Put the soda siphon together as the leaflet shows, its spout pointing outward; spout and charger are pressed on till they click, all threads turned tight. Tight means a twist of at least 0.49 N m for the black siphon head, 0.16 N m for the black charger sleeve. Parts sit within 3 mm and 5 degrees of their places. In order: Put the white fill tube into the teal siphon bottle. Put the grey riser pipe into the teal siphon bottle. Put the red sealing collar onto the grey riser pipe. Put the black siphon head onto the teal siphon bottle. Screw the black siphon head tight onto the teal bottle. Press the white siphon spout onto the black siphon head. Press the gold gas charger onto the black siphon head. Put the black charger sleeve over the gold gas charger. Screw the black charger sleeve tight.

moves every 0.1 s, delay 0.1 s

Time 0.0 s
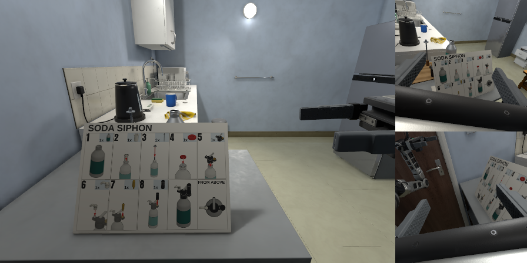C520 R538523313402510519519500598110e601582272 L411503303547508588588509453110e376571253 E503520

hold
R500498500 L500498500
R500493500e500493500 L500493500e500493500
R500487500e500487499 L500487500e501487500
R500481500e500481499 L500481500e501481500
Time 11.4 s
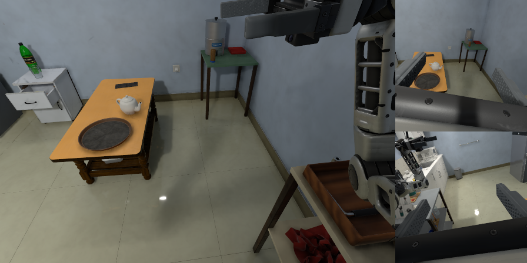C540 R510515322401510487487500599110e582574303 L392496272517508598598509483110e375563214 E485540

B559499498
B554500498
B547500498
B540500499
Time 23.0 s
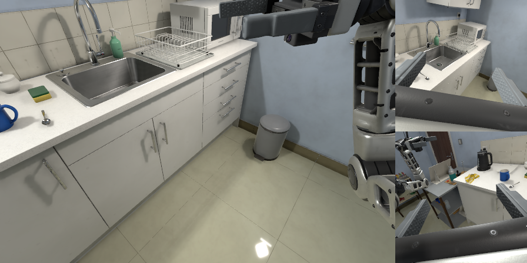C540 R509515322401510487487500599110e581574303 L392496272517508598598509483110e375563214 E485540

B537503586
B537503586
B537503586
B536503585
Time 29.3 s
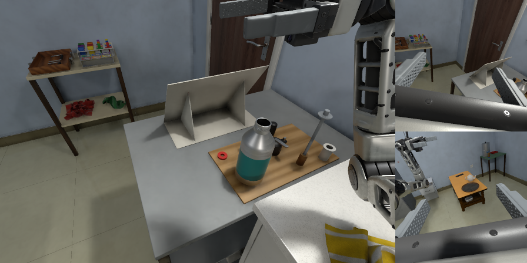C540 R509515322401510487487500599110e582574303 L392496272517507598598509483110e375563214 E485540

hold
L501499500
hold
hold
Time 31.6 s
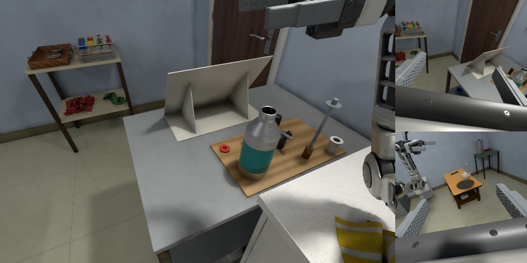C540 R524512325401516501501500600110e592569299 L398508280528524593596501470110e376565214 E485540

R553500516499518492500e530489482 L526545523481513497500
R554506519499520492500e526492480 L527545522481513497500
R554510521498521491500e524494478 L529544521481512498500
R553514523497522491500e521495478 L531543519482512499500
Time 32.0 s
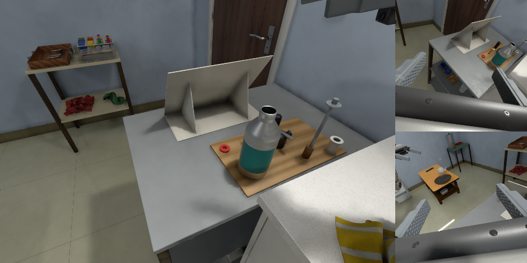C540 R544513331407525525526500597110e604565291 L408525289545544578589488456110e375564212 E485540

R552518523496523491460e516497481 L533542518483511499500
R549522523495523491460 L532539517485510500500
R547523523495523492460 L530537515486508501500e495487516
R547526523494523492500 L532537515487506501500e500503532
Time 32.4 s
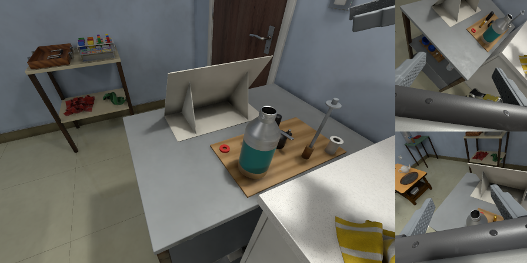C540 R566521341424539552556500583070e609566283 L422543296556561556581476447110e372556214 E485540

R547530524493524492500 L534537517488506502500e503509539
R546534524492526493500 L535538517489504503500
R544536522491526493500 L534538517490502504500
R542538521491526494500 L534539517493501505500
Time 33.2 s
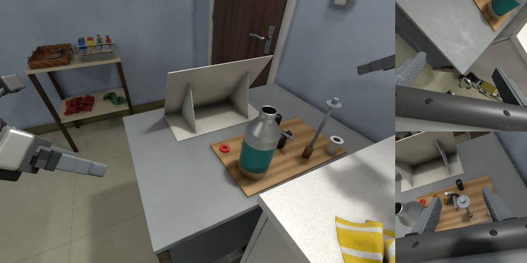C540 R604554361486567573598500518068e612571273 L453579312549579537582473449110e383569245 E485540

R527549517491523499500 L531537524510496507500
R523551516491523500500 L531533525515497506500
R519553514491522501500 L530526524519499505500
R514553513492520502500 L524518518518500503500
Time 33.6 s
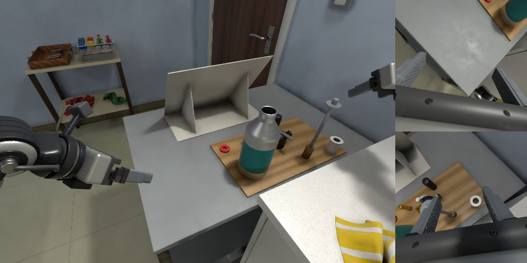C540 R614573367508575565599500488068e610574273 L465592321541576551585489449110e393579250 E485540

R511554512493519502500e488511509 L517510511514501502500
R507553511493517502500 L509504505508501501500
R503550510494515502500e492505508 L503501502
R500540507496511501500e497501505
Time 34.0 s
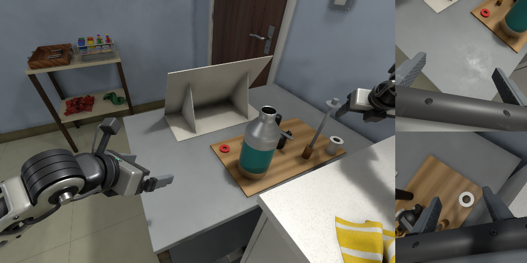C540 R619596372521583552593500462068e606578277 L471596326539567563585500447110e396583249 E485540

R500527504498507501500e499499503
R499514502499504501500e500498502
R499505501
hold
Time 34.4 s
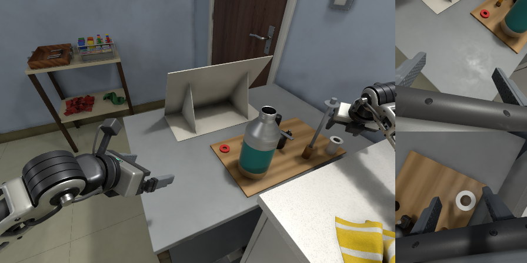C540 R619606373525584547588500453068e605577278 L471596326539567563585500447110e396584249 E485540

R500500500
hold
hold
hold
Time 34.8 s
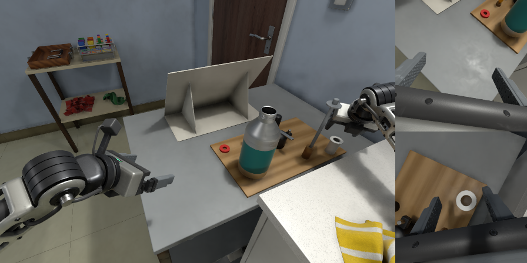C540 R619606373525584547588500453068e605577277 L471596326539567563585500447110e396584249 E485540

hold
R501506500
R503513500
R503517500
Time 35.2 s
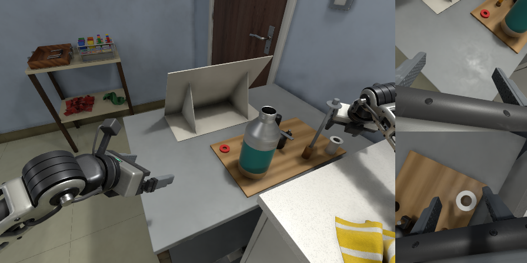C540 R619608373525584547588500453068e605578277 L471596326539567563585500447110e396583249 E485540

R502516499
R501513499
R500509500
R500505501
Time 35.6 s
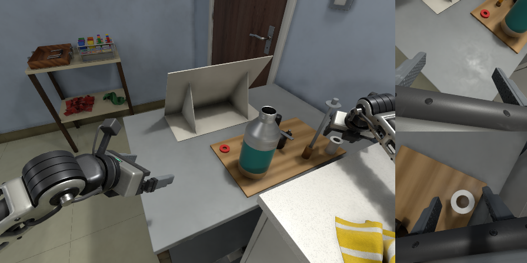C540 R620614373525584547588500453068e604580276 L471596326539567563585500447110e396583249 E485540

hold
hold
R500499499500500500460
R500499500500500500460
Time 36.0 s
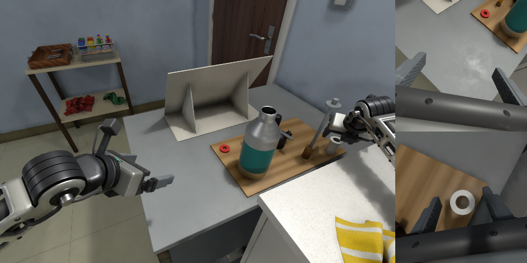C540 R620615373525584547588500453068e604580276 L471596326539567563585500447110e396583249 E485540

R500500500500500500460
R500500500500500500460
R500499500
R501491499500499500500
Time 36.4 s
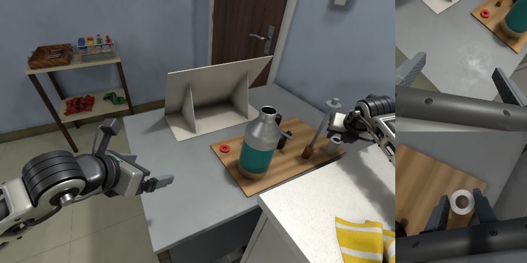C540 R620614373525584547588500453040e604580276 L471596326539567563585500447110e396583249 E485540

R503479499500498500500
R504465497500495500500
R503456495500493500500e511485500
R497451493500492500500
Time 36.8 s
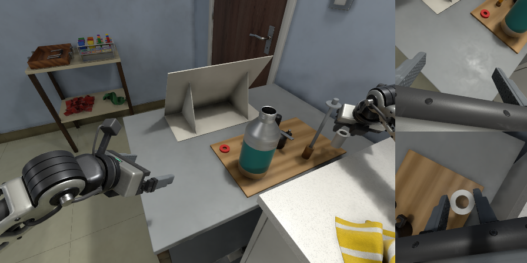C540 R621601372522584549591500459040e608575276 L471596326539567563585500447110e396583249 E485540

R491449491500490500500
R487449490500489500500
R484451490499489500500
R481452490499488501500e506482506
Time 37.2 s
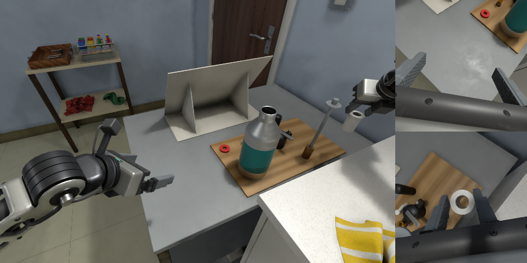C540 R616579368515584552596499474040e613566276 L471596326539567563585500447110e396583249 E485540

R478452489500487501500e504483507
R475454488500487500500e504482507
R472456488500487500500e508473504
R469458488500486500500e511466500
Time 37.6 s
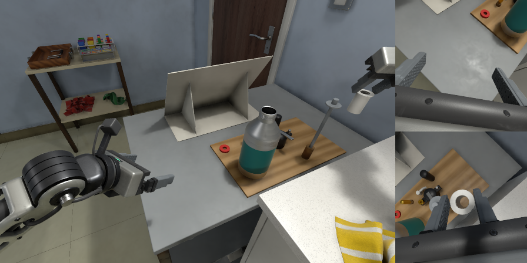C540 R605559363504584553600500493040e616557278 L471596326539567563585500447110e396583249 E485540

R467459487500486500500e511461497
R464462486500487501500e505470502
R461465485500487501500e496484513
R457471485500486501500e492490518
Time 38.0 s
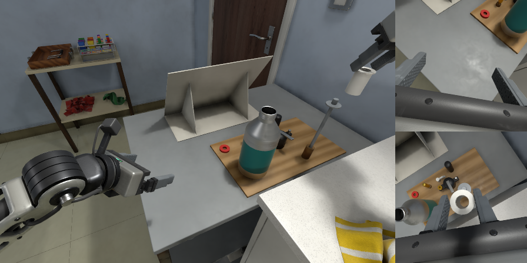C540 R590542357494584553599499513040e617545280 L471596326539567563585500447110e396584249 E485540

R454477485500487501500e492488517
R451486484500488500500e494489513
R449497484500488500500e496492508
R451511486500488501500e497499505
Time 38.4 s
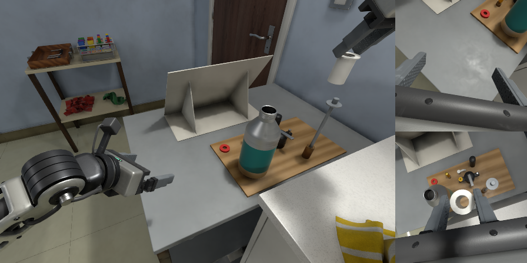C540 R567537349483584551594499533040e615541286 L471596326539567563585500447110e396584249 E485540

R454523487500489501500
R461531490500491501500
R468533493499492501500
R478528495499494501500
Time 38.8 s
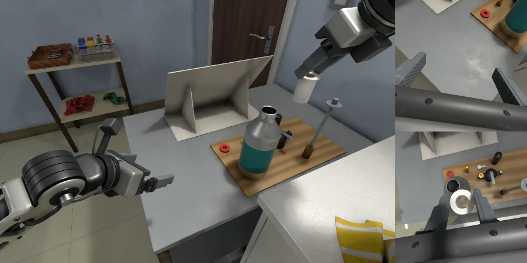C540 R552548345477585548590500544040e614544286 L471596326539567563585500447110e396583249 E485540

R486520497500496500500
R494510499
hold
hold
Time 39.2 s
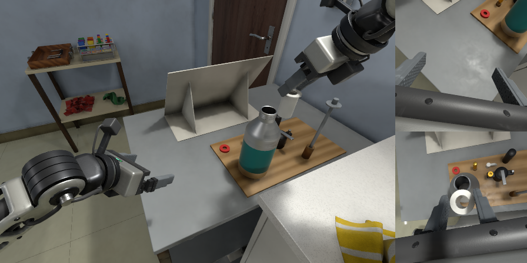C540 R549553344475585547588500547040e614545286 L471596326539567563585500447110e396583249 E485540

hold
R496500506
R493502514
R490503520
R490503520
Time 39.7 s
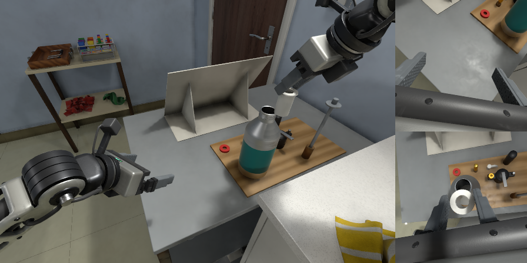C540 R547554348475585547588500547040e610548291 L471596326539567563585500447110e396583249 E485540

R492504515
R495505510
R498506505
R499507501
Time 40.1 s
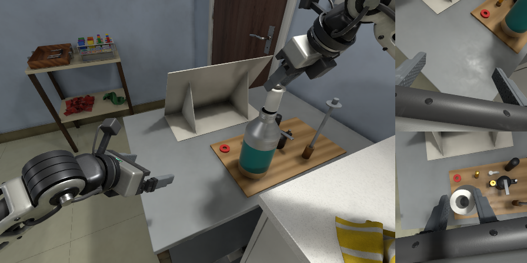C540 R544556354475585547588500547040e607549294 L471596326539567563585500447110e396583249 E485540

R500506500
R500506500
hold
hold
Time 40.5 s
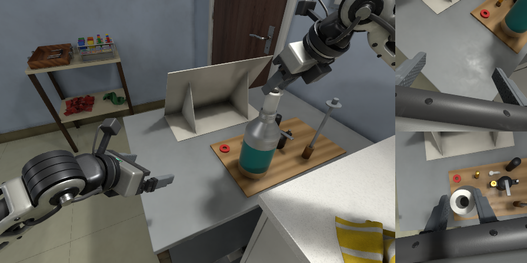C540 R544558354475585547588500547040e608550293 L471596326539567563585500447110e396583249 E485540

hold
R500507500
R500516500
R500522500
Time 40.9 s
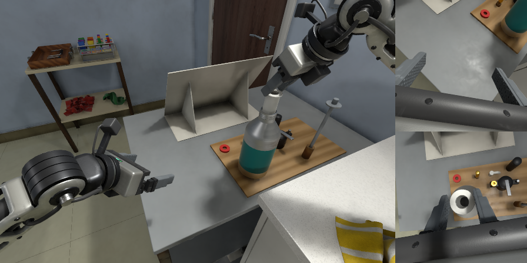C540 R544561354475585547588500547040e609551292 L471596326539567563585500447110e396583249 E485540

R500522499
R500518499
R500512500
R500506500
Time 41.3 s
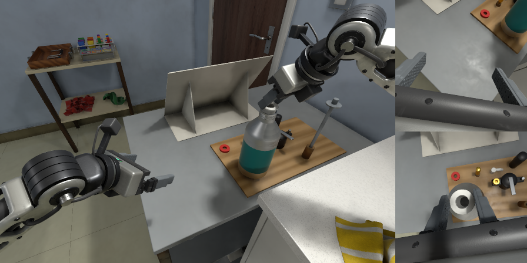C540 R544569354475585547588500547040e610552289 L471596326539567563585500447110e396583249 E485540

R500502500500500500516
hold
hold
hold
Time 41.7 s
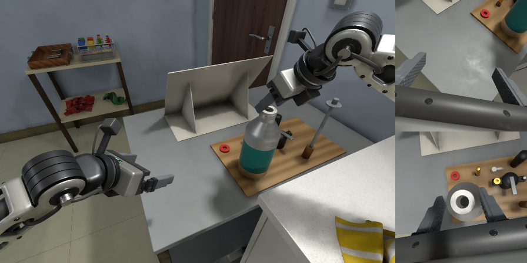C540 R544570354475585547588500547056e611552289 L471596326539567563585500447110e396583249 E485540

R500499500
R502492501500501500500
R507485502501502500500
R519481504501506500500
R532481507502511501489
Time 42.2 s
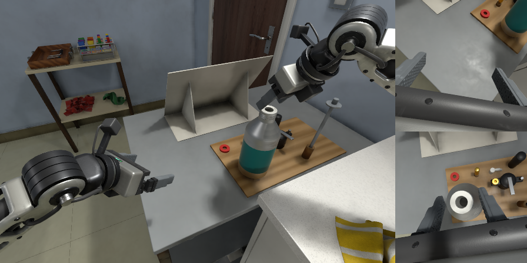C540 R546566355476584548589499545056e611550289 L471596326539567563585500447110e396583249 E485540

R541486508503515502500
R544491509503516502500
R543495509504517501500
R543497509504517500500
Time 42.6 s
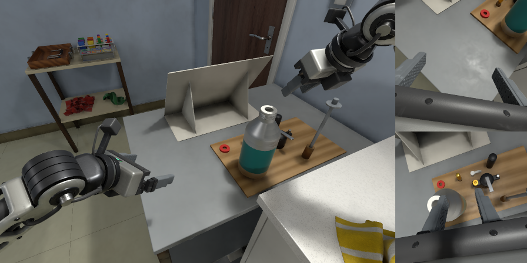C540 R563560358486582556597500524045e618543279 L471596326539567563585500447110e396583249 E485540

R543500509504517500500
R544501509504517500500
R543503508503515500500
R540504507503513500500
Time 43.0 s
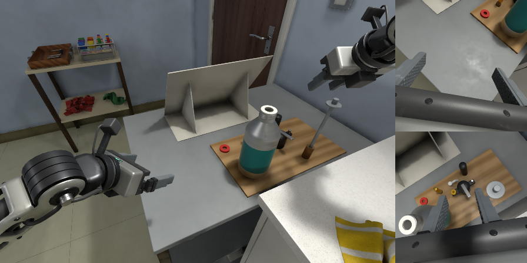C540 R584560363502578563600500497045e622535270 L471596326539567563585500447110e396583249 E485540

R531505506502509500500
R520504504501506500500
R510502502
hold
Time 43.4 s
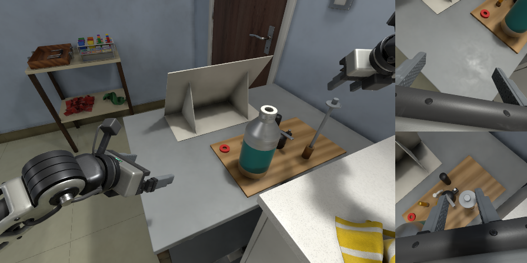C540 R594562364508577564599501487045e623531267 L471596326539567563585500447110e396583249 E485540

hold
hold
R500507503
R501514506
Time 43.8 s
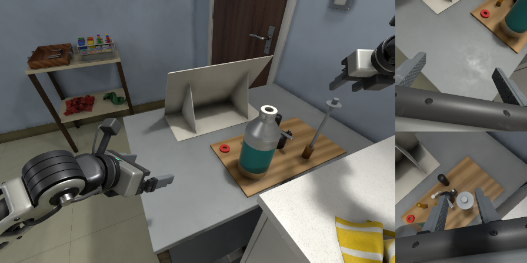C540 R594563365508577564599500487045e623531267 L471596326539567563585500447110e396583249 E485540

R502519505
R501520503
R500515501
R500511500
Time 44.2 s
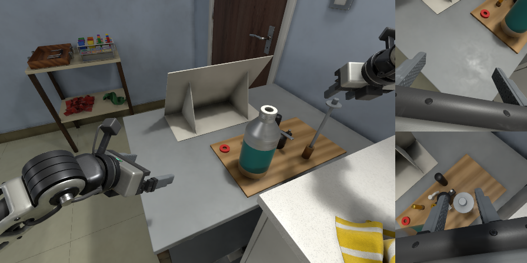C540 R595571366508577564599500487045e623532267 L471596326539567563585500447110e396583249 E485540

R500506500
hold
hold
R500500500500500500460
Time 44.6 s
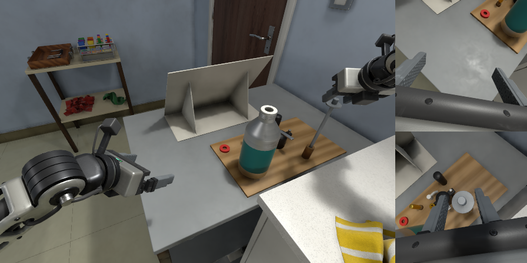C540 R595572366508577564599500487045e623532267 L471596326539567563585500447110e396583249 E485540

R500500500500500500460
R500500500500500500467
hold
R500498500
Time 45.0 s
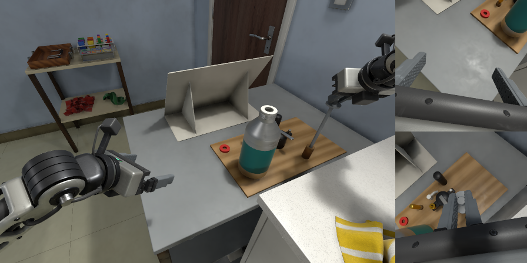C540 R595572367508577564599500487013e623532267 L471596326539567563585500447110e396583249 E485540

R500489500
R500478500
R499466500
R497459499500499500500
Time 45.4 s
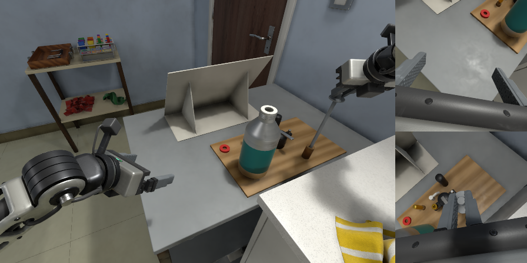C540 R594563366508577564599500487013e623533268 L471596326539567563585500447110e396583249 E485540

R491453498500497500500
R484451497500494500500
R477452495500493500500e485519534
R472453494500492500500
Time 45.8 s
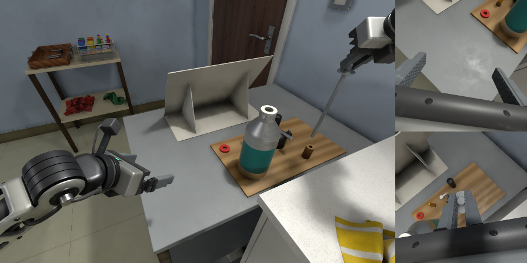C540 R588543365503577564600501495013e619541279 L471596326539567563585500447110e396583249 E485540

R468455493500491499500
R465458492500490499500e477494535
R463460491500490500500e481481528
R461461490500490501500e483474521 Le500501501
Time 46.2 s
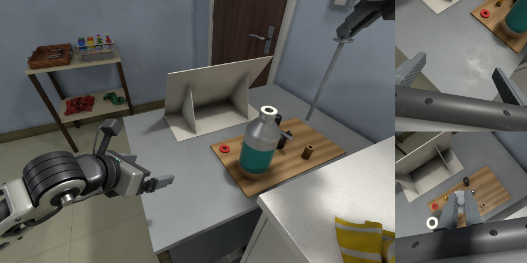C540 R573525361494577564600500509013e609538294 L471596326539567563585500447110e396584249 E485540

R459464490500490500500e482470518
R456468489501491500500e483469514
R455474489501492501500e485471510
R457482489500493501500e488474506
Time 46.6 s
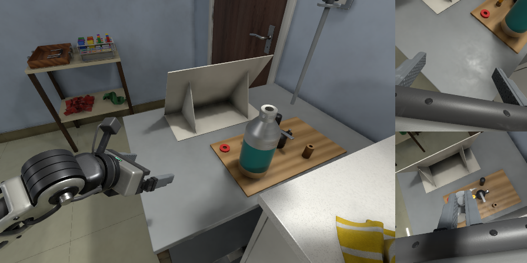C540 R555510357486576563598500522013e602525301 L471595326539567563585500447110e396583249 E485540

R466493491500495500500e493482502
R478502494500497500500e498490499
R489504498
R497502499500499501500
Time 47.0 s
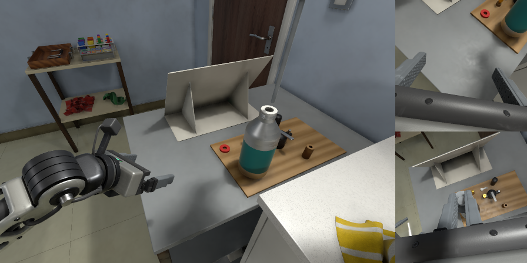C540 R544510354483577562596500527013e599520301 L471596326539567563585500447110e396583249 E485540

hold
hold
R500505501
R500511501
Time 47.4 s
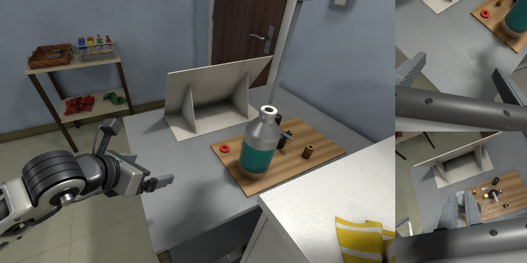C540 R544510354482576562596500528013e600520301 L471596326539567563585500447110e396583249 E485540

R501514500
R501514500
R500516500
R500521500
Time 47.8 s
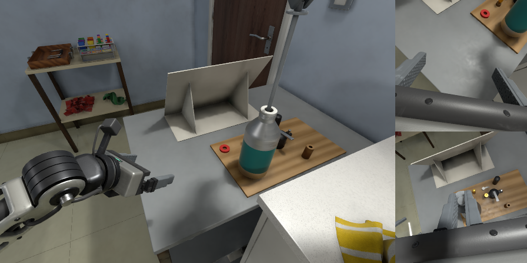C540 R544517354482576562596500527013e603524299 L471596326539567563585500447110e396583249 E485540

R500531500
R500540500
R501544500
R500545500
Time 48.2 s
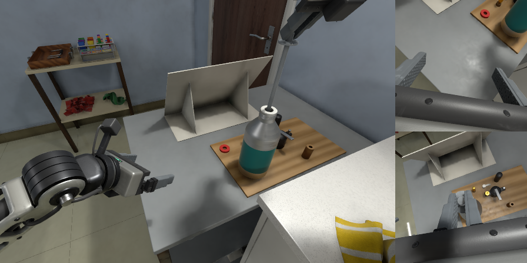C540 R544535354482576562596500527013e608531294 L471596326539567563585500447110e396583249 E485540

R500545500
R500546500
R500545500
R500543499
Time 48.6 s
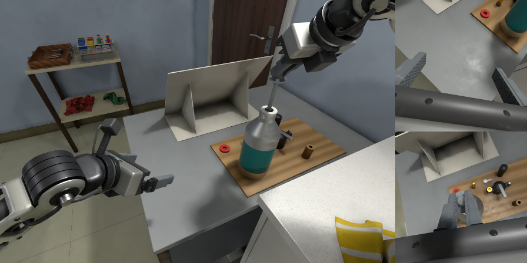C540 R544553354482576562596500527013e613537288 L471596326539567563585500447110e396583249 E485540

R500536499
R500528500
R500520500
R500515499
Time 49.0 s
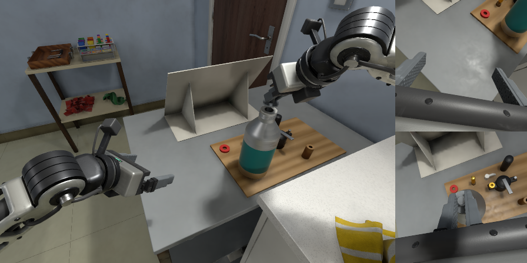C540 R544566354482576562596500527013e615539285 L471596326539567563585500447110e396583249 E485540

R500508500
hold
R500500500
hold
R500499500500500499521
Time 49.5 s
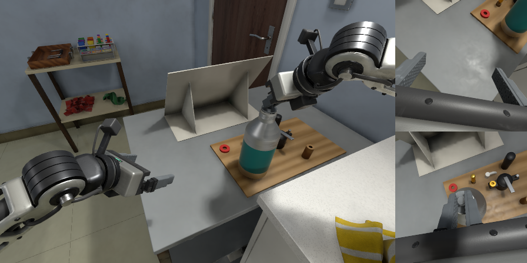C540 R544568354482576562596500527013e615539285 L471596326539567563585500447110e396583249 E485540

hold
R500500500
hold
R500499500
